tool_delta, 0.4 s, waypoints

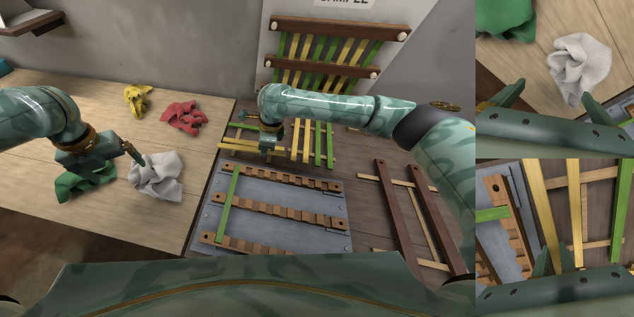R 91 458 329, -1 100 1, 15 -1 99, 19. L -333 392 213, 0 100 0, 91 0 42, 110. Base. Camera 519, 0 84 54, 100 0 0

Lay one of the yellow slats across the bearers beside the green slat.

R518446481500500435481 L500500500
